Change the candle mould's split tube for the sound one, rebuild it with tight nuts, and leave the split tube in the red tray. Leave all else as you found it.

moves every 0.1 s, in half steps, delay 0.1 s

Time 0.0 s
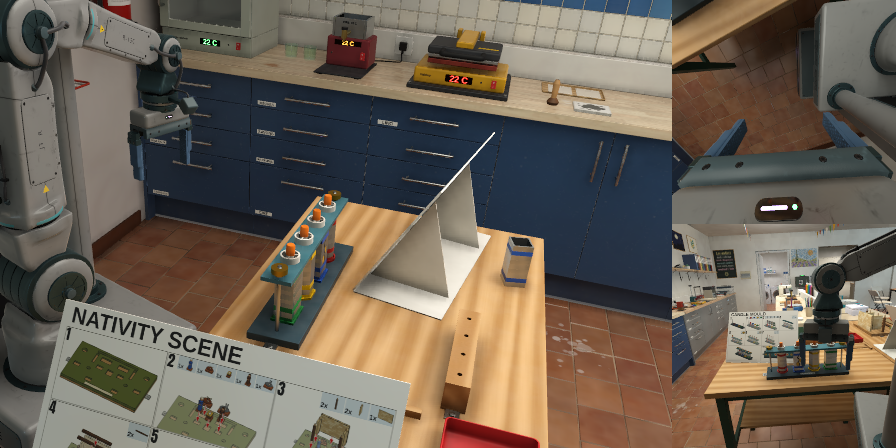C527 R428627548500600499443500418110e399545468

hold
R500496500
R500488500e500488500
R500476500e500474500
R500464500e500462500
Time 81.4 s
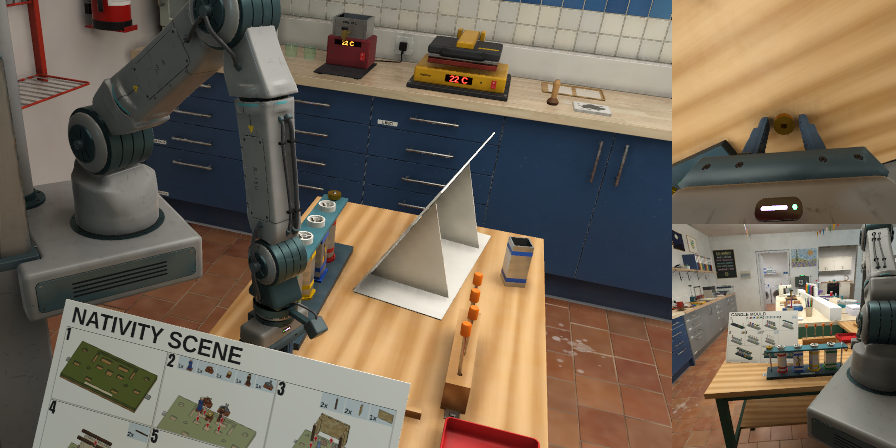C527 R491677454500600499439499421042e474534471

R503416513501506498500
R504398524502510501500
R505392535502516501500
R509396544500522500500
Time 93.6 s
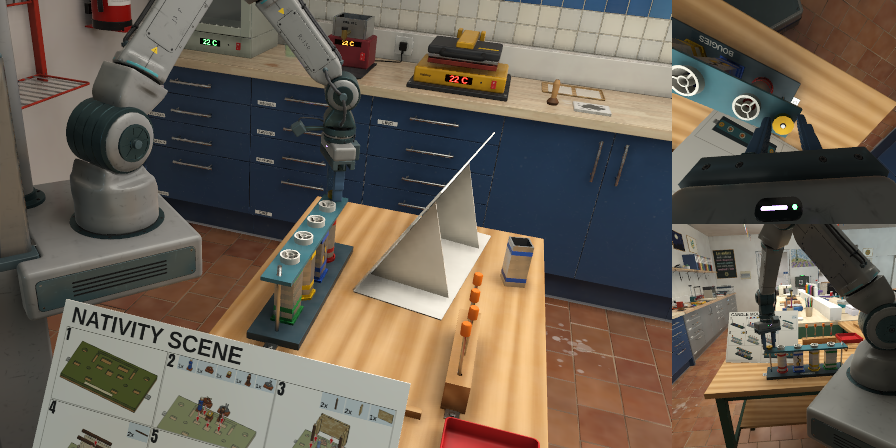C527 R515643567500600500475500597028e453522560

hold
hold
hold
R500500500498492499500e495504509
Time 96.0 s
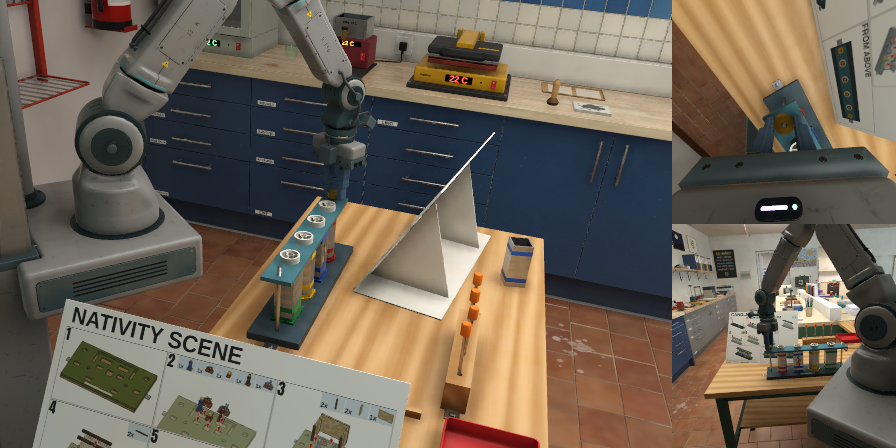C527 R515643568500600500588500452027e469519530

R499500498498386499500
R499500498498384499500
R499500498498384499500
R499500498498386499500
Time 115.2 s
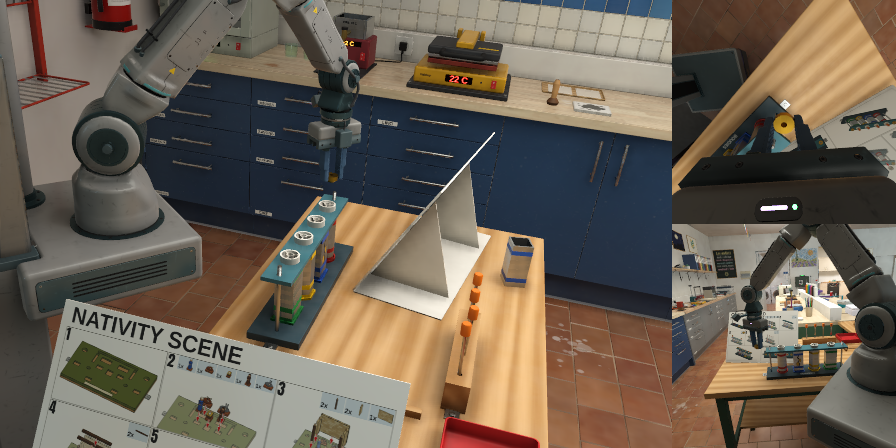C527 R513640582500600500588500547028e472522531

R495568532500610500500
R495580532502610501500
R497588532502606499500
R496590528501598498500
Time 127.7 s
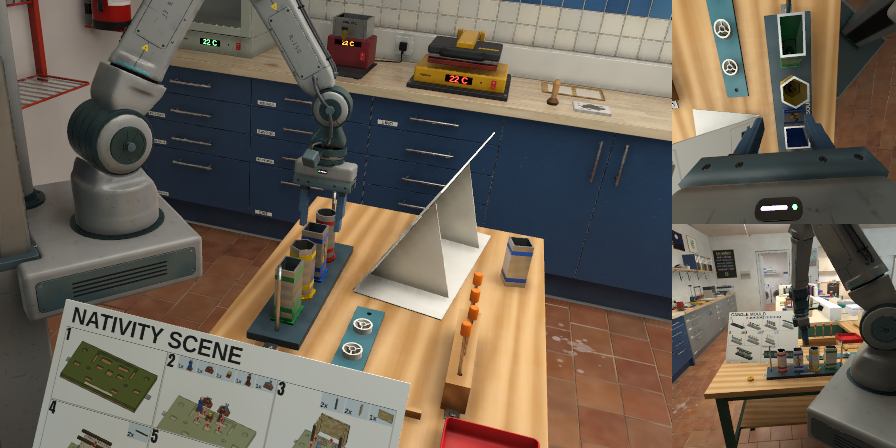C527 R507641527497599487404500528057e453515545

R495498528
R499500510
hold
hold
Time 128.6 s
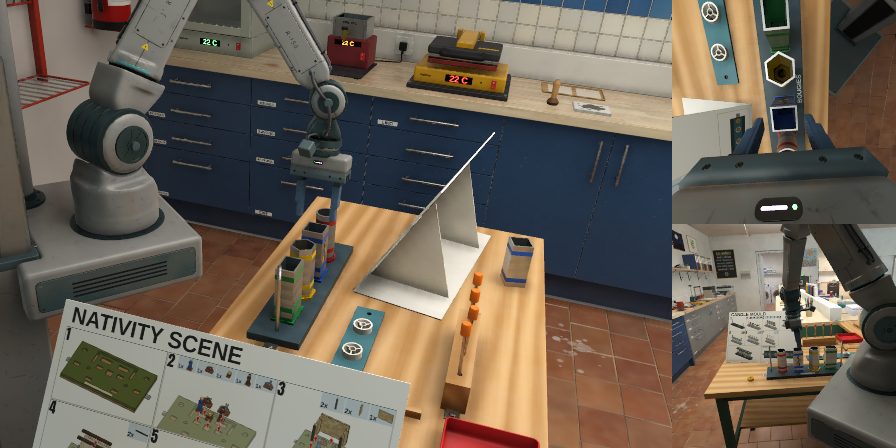C527 R505642534496599486404500527057e451516549

R500544500
R502546501
R500542500
R500532500
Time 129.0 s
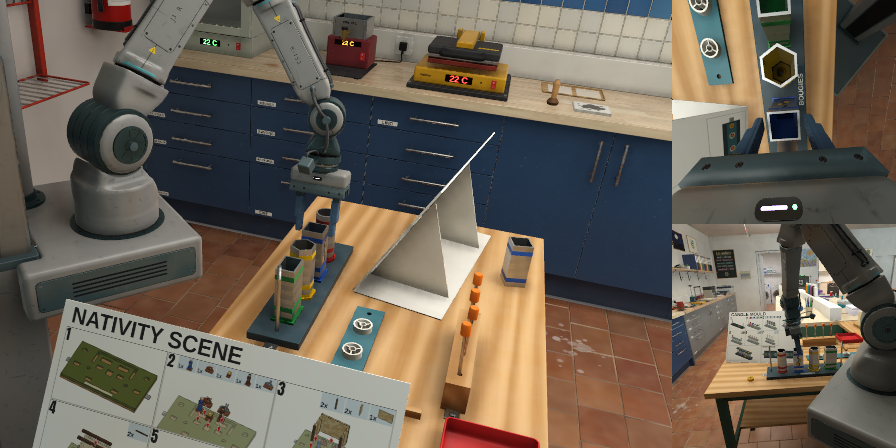C527 R505650534496599486404500528057e456519551

R500518500
hold
hold
R500498500500500500476
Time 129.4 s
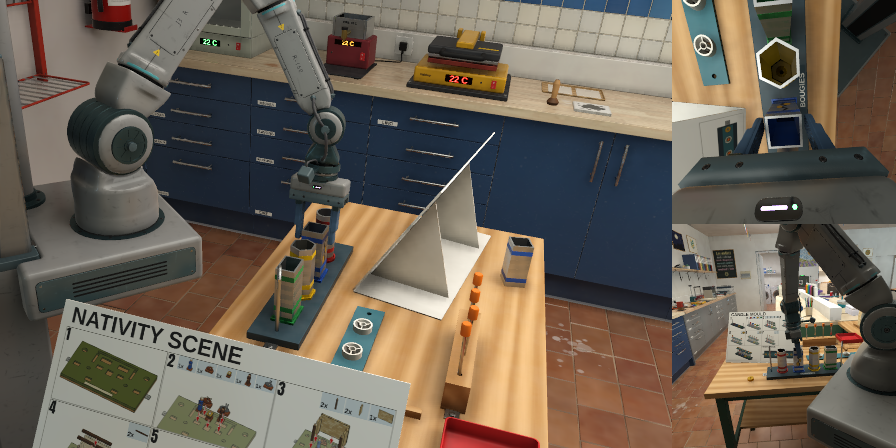C527 R505653534496599486404500528057e460522552

hold
hold
hold
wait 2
R500474500
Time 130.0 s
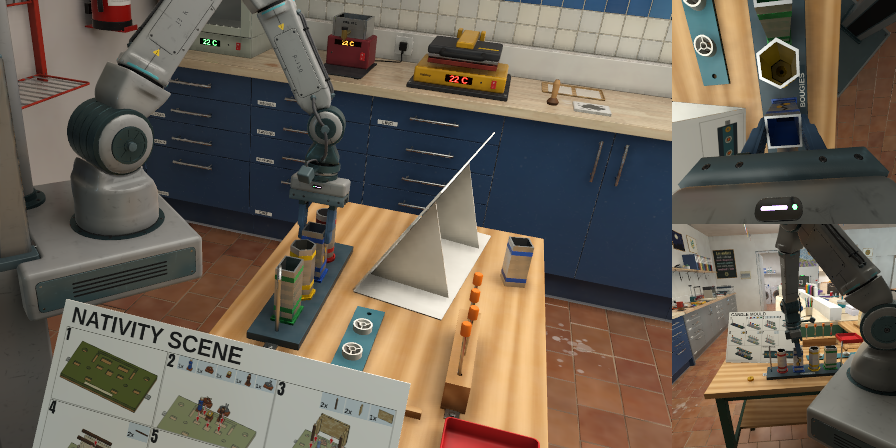C527 R505653534496599486404500528044e459522552

R500444500
R498414499
R499398498
R506396485500498500500
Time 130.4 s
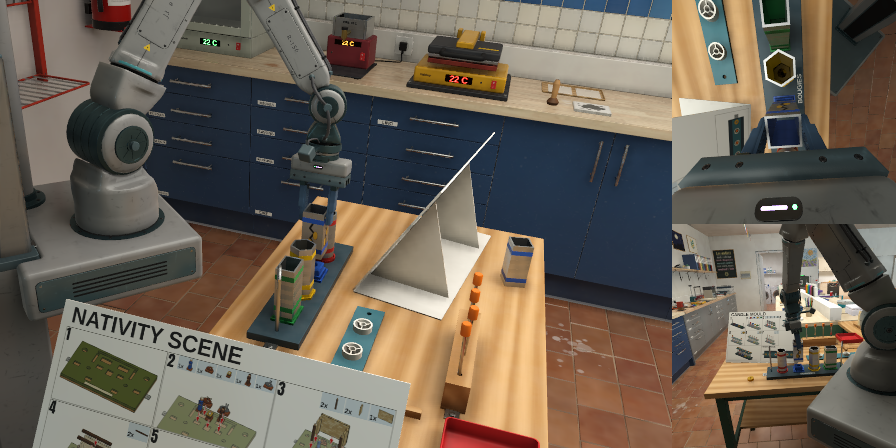C527 R505640535496599486404500527044e452516549

R513408466500494500500
R523438438500490500500
R533466418500486500500
R539488403500484500500
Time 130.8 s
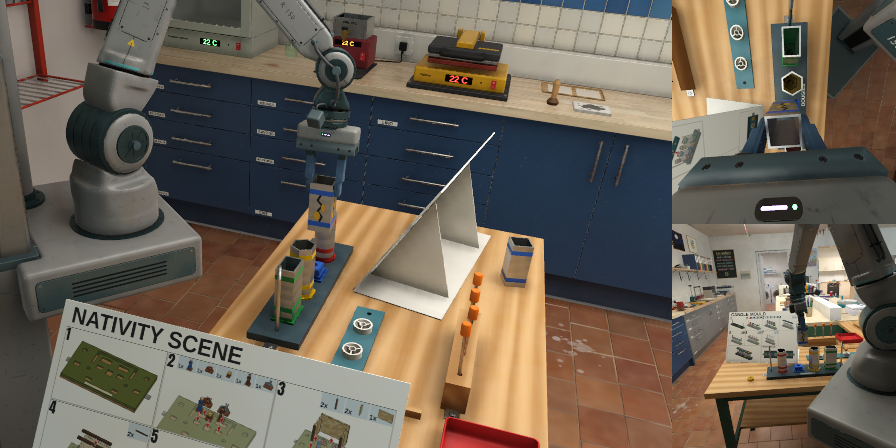C527 R509624525497599487402500522044e443509539

R541498395498482499500
R542508393498482499500
R542512393500482500500
R542518393500482500500
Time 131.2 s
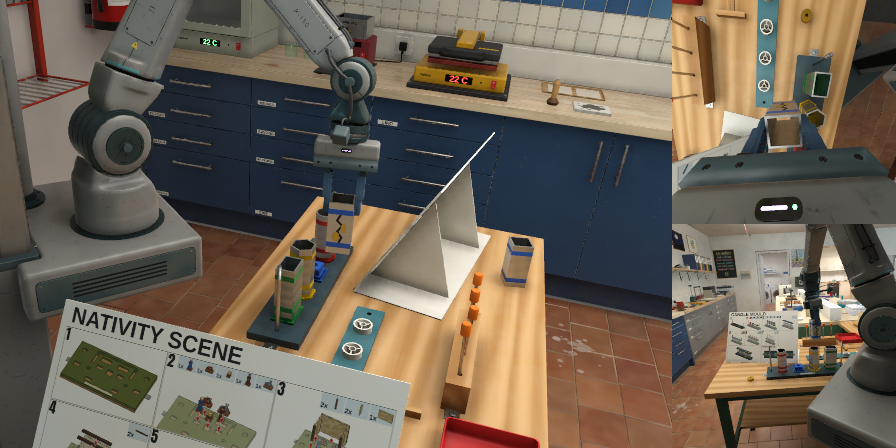C527 R517624503499599486400500509044e451510534

R542520393498482499500
R541520395499482498500
R543522398501480498500
R547522397500478500500
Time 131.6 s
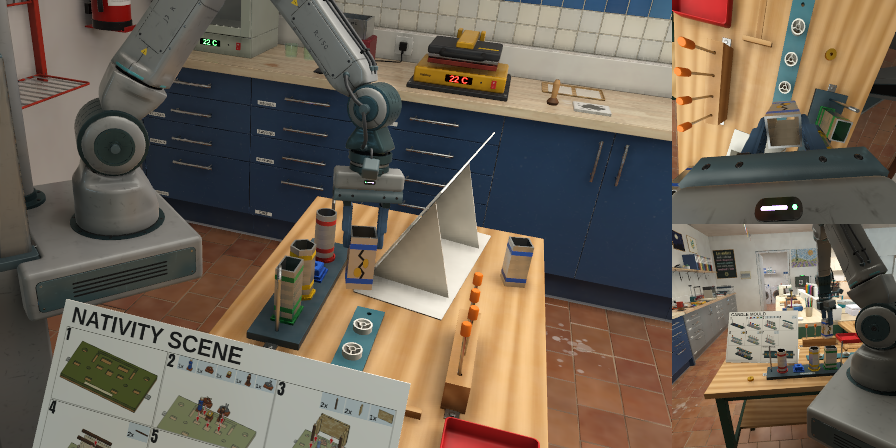C527 R527629478501599486400500494044e467517523

R551522398498478499500
R554522403498480499500
R557522406501480498500
R561524407501480498500
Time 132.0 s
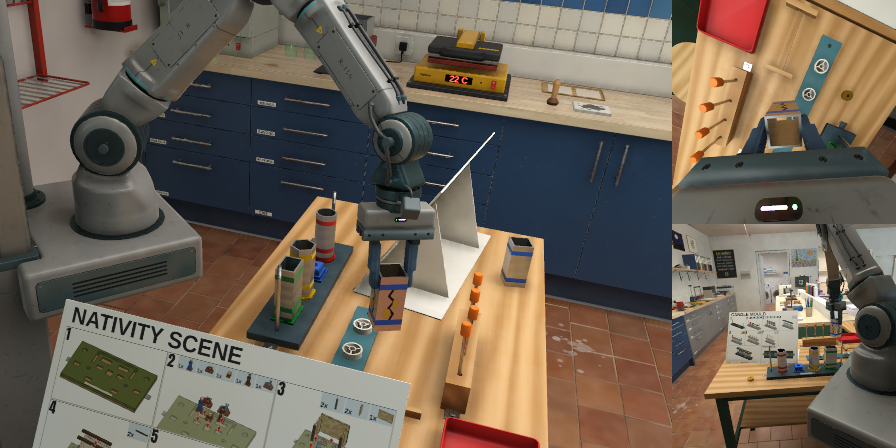C527 R537633460502599486402499480044e477524514

R563524407500480500500
R563522407498480499500
R563522407499480498500
R563524407499480498500
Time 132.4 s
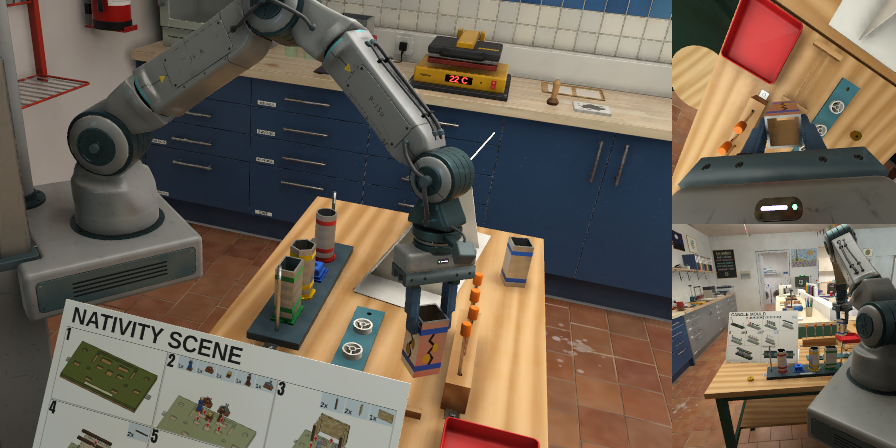C527 R552639437505599487407500464044e490540495

R563524407501480498500
R564524410500484500500
R559522413498488499500
R547524434
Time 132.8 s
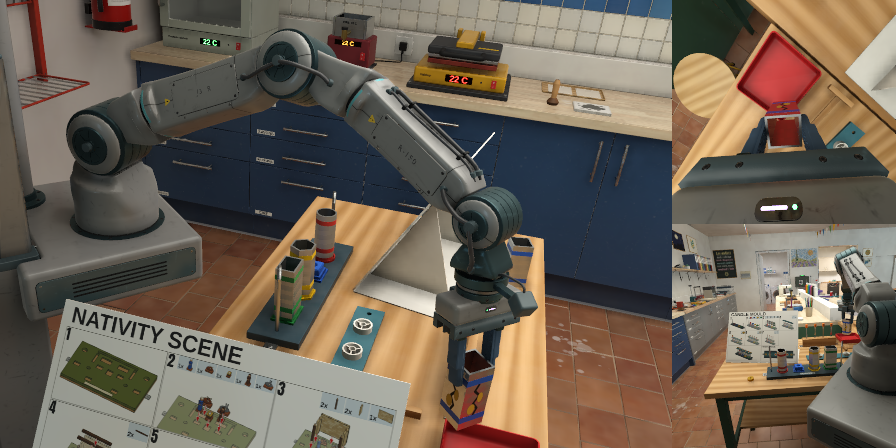C527 R565645418506599488412499453044e496560478

R531522455499498498500
R516512479
R507504496
hold
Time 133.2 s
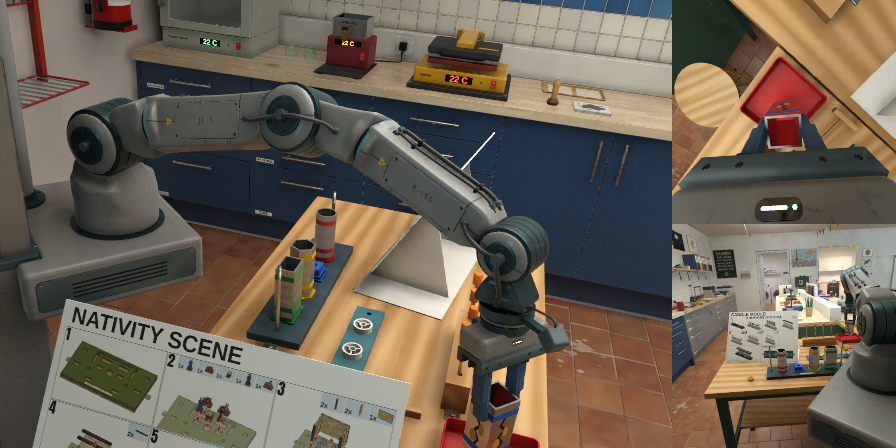C527 R569648411507599488412500453044e497570472

hold
hold
R498498499
hold
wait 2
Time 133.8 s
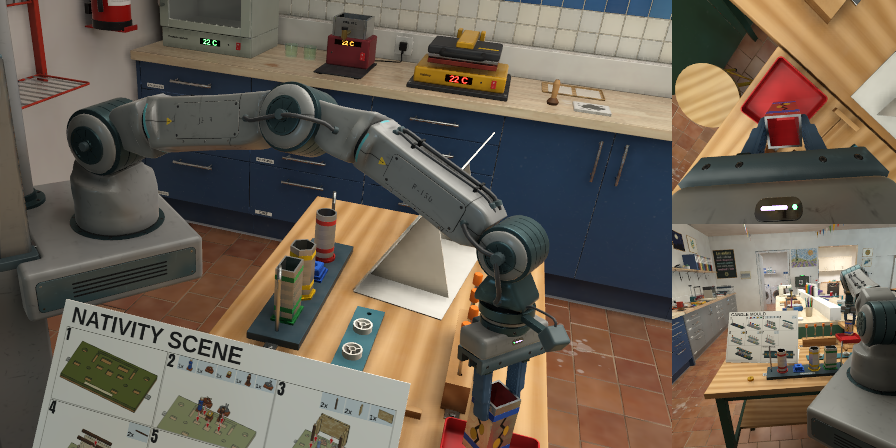C527 R569648412507599487412500453044e497570472

R500518500
R501538498
R501544498
R501534498
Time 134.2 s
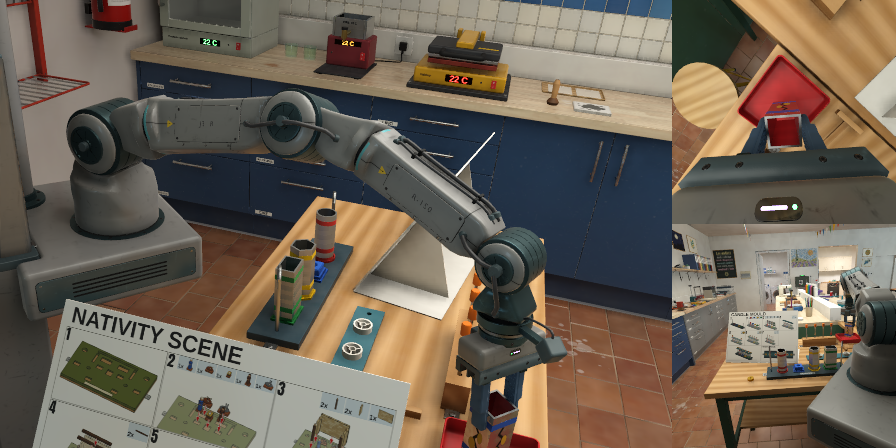C527 R569654411507599487412500453044e498573472

R498528499
R498524499
R500514500
R499504502
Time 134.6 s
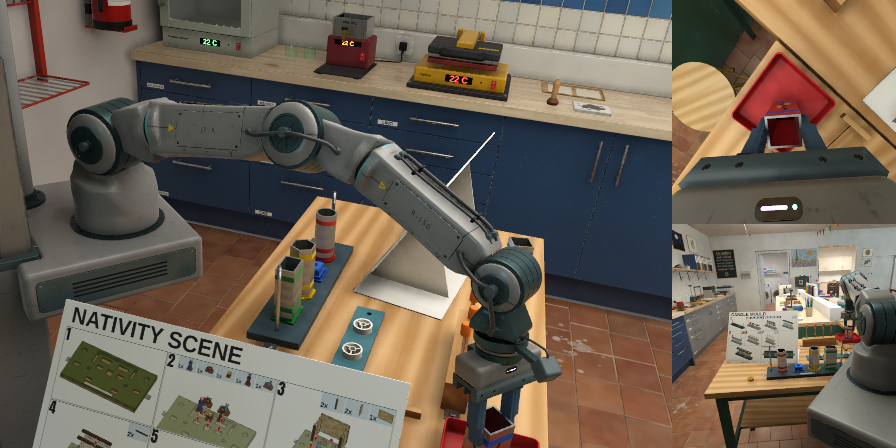C527 R569659411507599487412500453044e498576471

hold
hold
R499504502502500501520
hold
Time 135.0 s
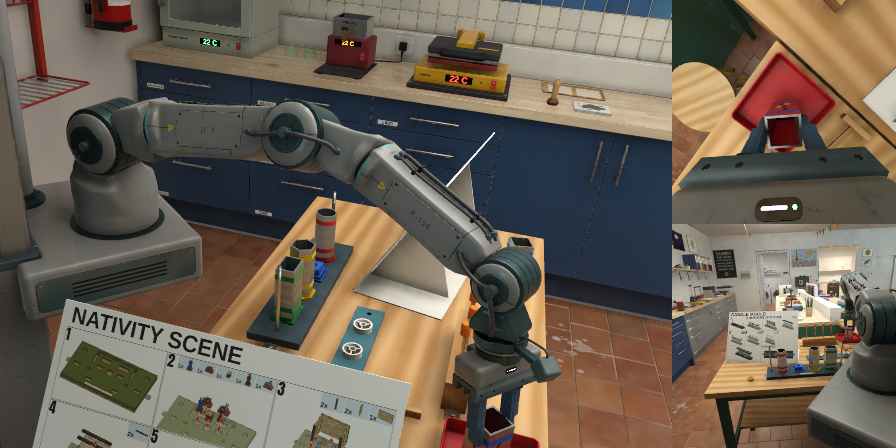C527 R569659411507599488412500453059e498577471

R499502502500500500500
hold
R500484500
R501462498
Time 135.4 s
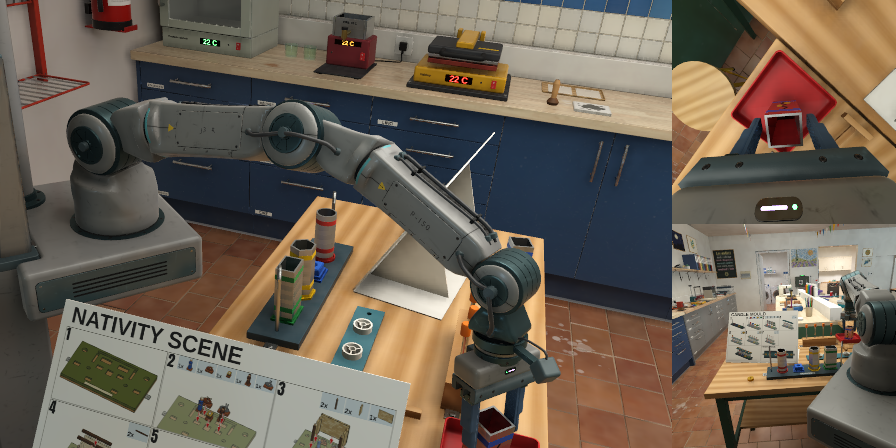C527 R569660412507599488412500453064e499576471

R500442500500502500500
R500436508500504500500
R504440530500514500500
R510446563500528500500
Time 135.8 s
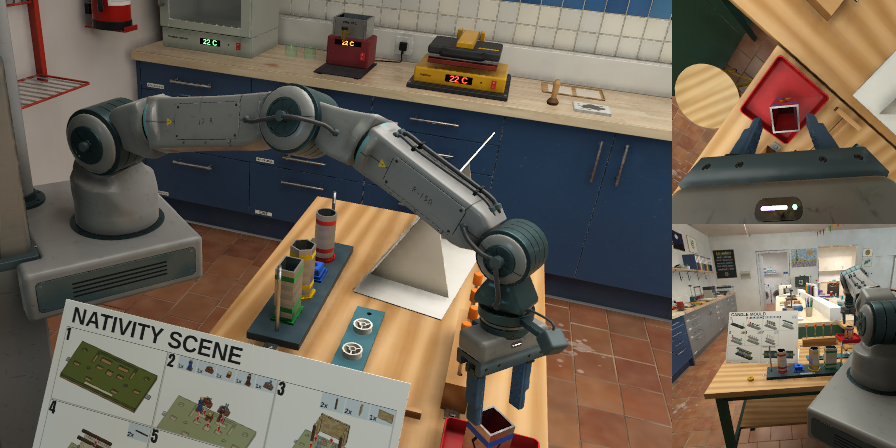C527 R569647414506599487410500457064e498568474

R513454591502542501500
R513460603502556501500
R513470605499564502500
R514478609499566502500
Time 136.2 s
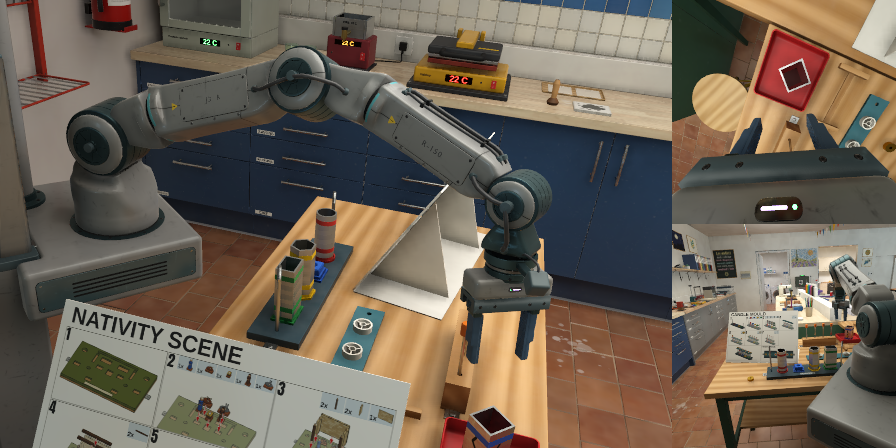C527 R572638434501599486400500494064e500559490

R513486611502562501500
R514494609500550500500
R513498595500532500500
R512500572500514500500
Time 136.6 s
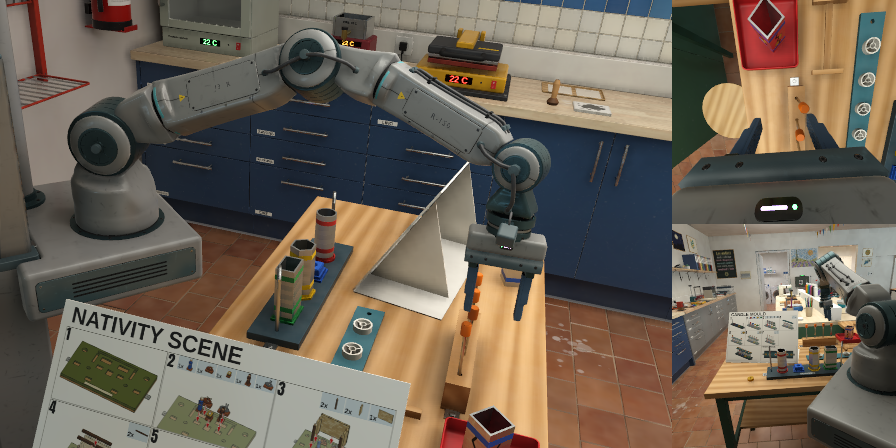C527 R575636454496599486404500528064e501557502

R505500541
R502500517
hold
hold
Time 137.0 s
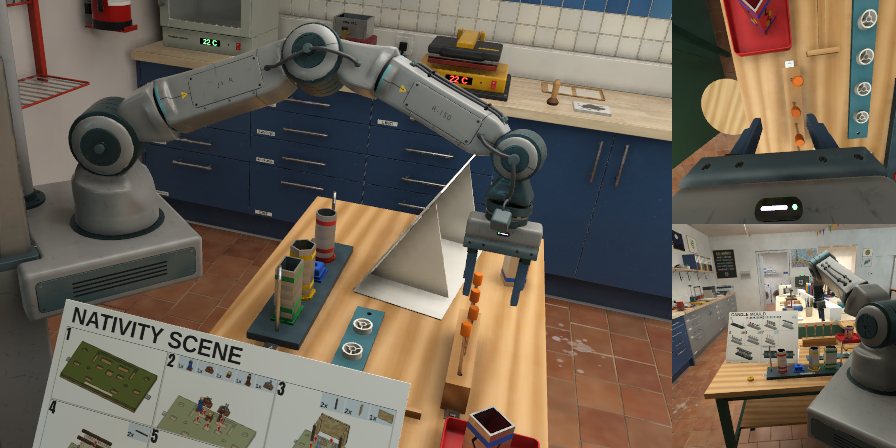C527 R576636462496599486405500531064e502556508

hold
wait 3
R499500502 B503500503
B514500512
B528501524
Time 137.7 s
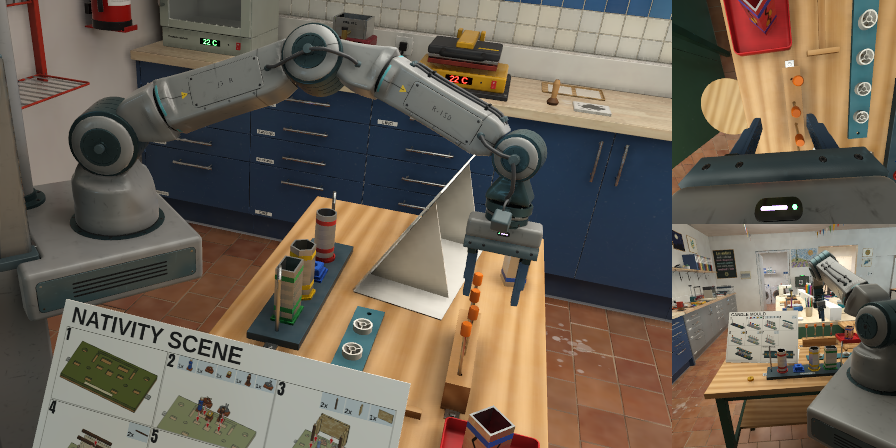C527 R576636463496599487405500531064e502556508

R506502510 B542501531
B552501535
B558501541
B560501546
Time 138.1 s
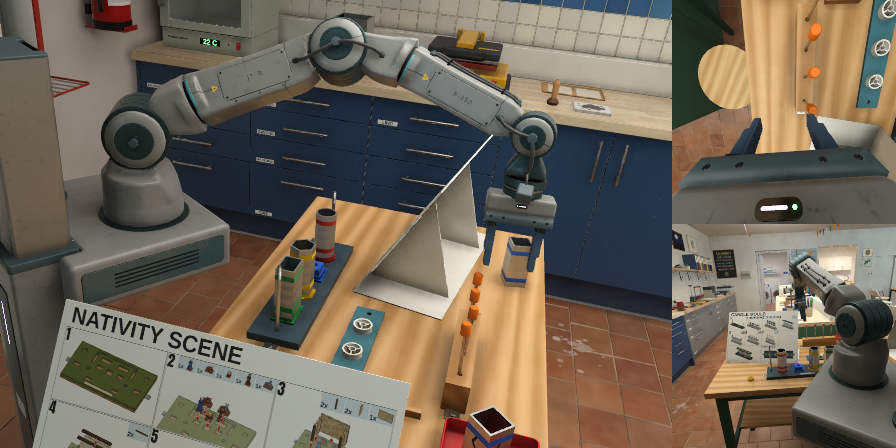C527 R595636498498599486402500518064e518556538

B557501545
B550500541
B539499532
B525499520
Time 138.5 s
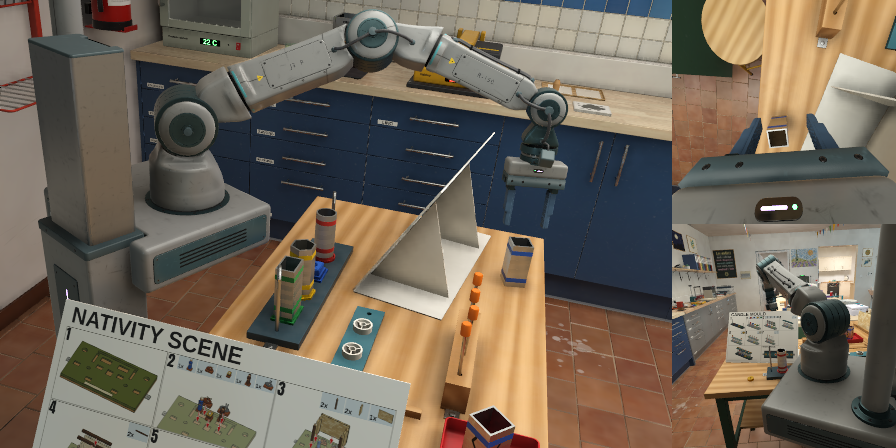C527 R613636540500599486400500504064e529557566

B510498509
R498498493
hold
hold
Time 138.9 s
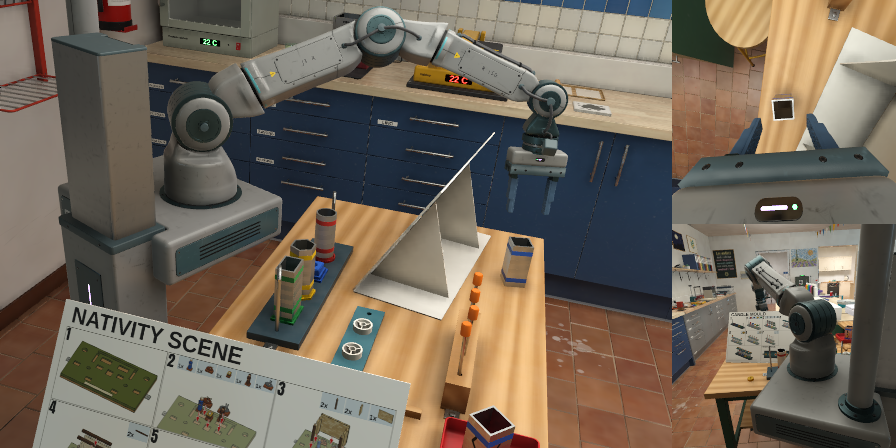C527 R615636546500599486400500502064e530557569

hold
hold
hold
hold
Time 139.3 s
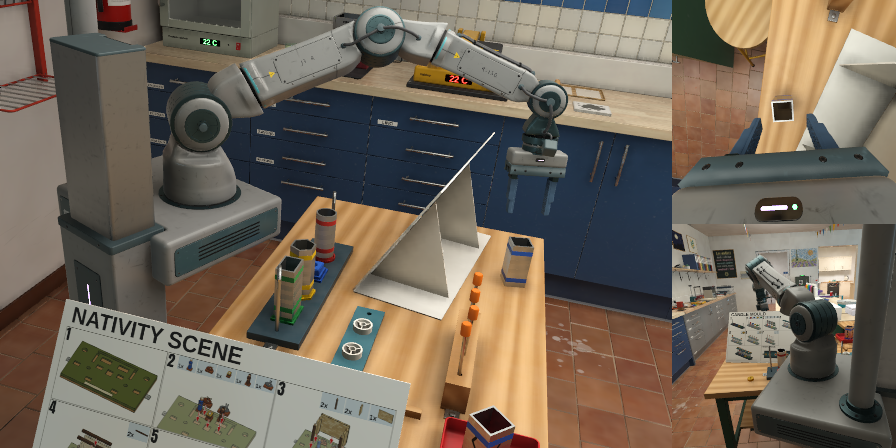C527 R615636547500599486400500502064e530557569

hold
hold
hold
R502524501 B500500500
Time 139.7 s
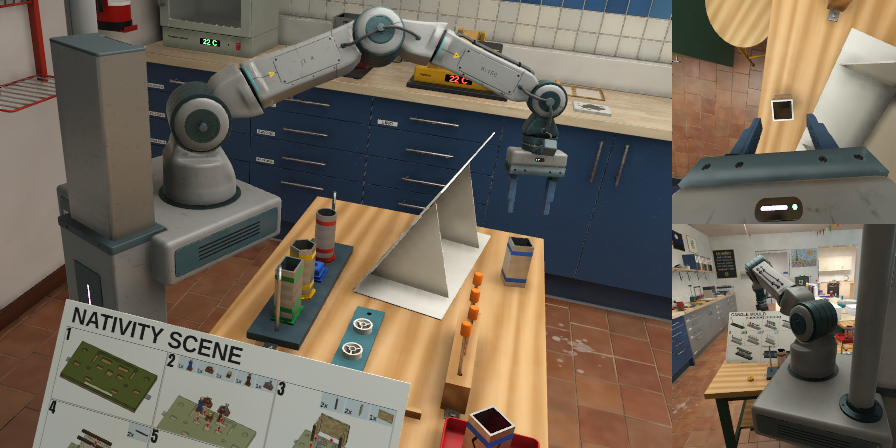C527 R615636547500599486400500502064e530556569

R502546501
R501554502
R501544502
R501526502
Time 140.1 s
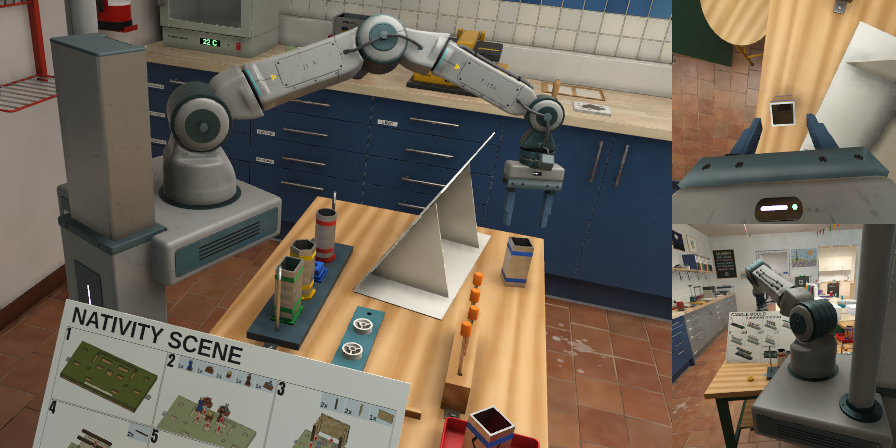C527 R615646548500599486400500502064e532561570

hold
R500500500
hold
R500500500
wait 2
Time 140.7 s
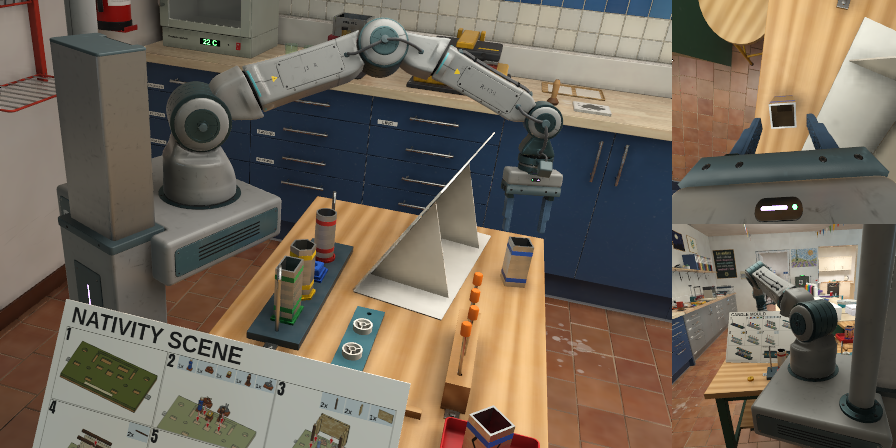C527 R615647548500599486400500502064e532562570

R501516496500502500500
R504532493
R504546495
R501548498500502500500
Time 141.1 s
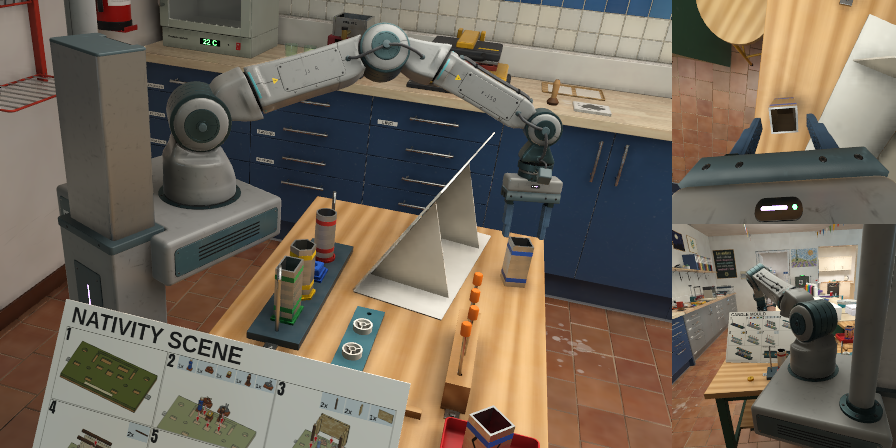C527 R616652547500599486400500502064e533564569

R498542499
R501532498
R501518498
R500506500
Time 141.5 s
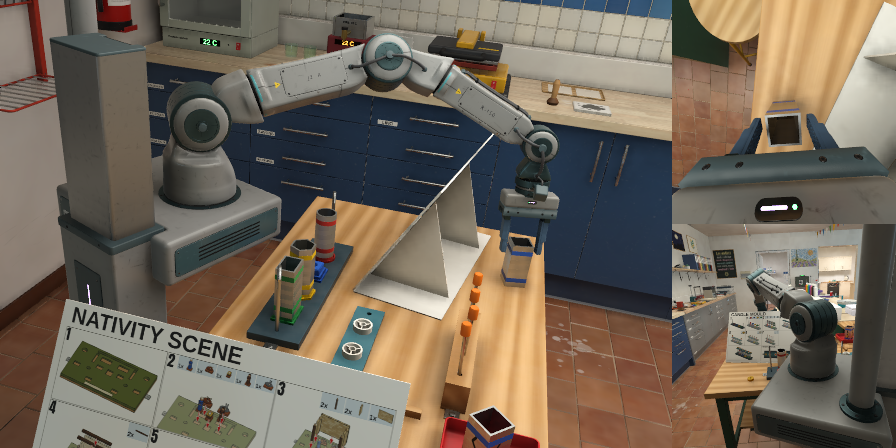C527 R616660546500599486400500503064e535569569

hold
R499498502500500500470
hold
R500500500
hold
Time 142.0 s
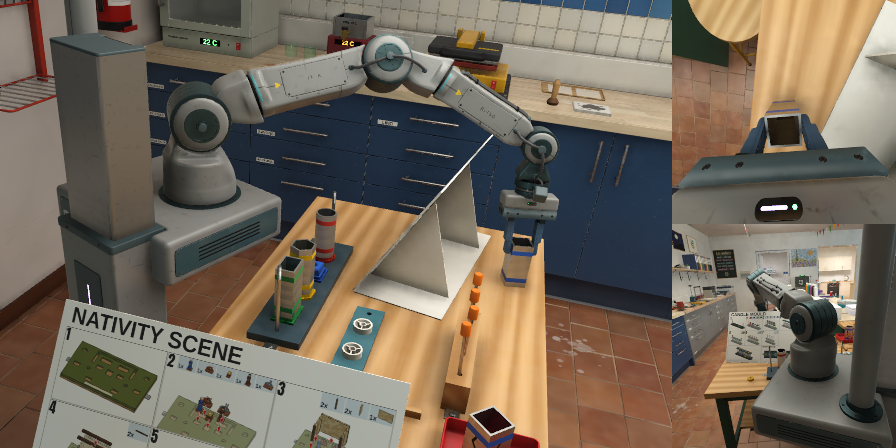C527 R616660547500599486400500503043e535569569

hold
hold
R498474501
R495444503
R490412506
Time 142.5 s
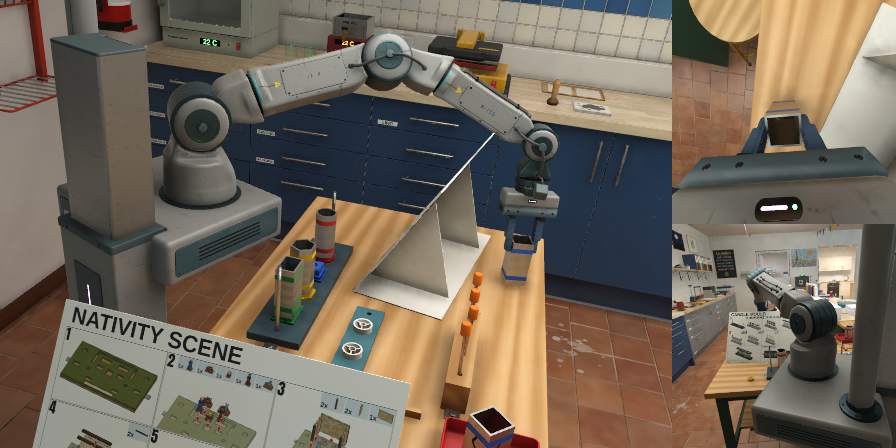C527 R616655547500599486400500503044e534566569

R483398508
R480390511
R478390513
R476390512
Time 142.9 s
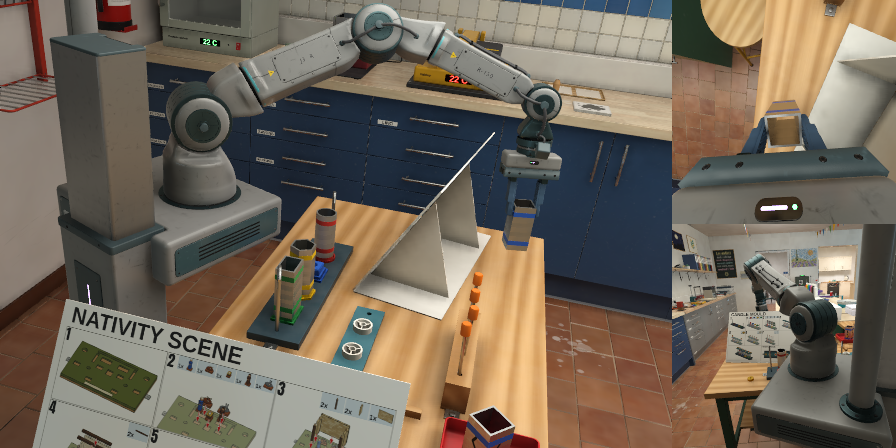C527 R612635549500599486400500503044e529555571

R474392513499498502500
R471392517
R468394518
R468394518
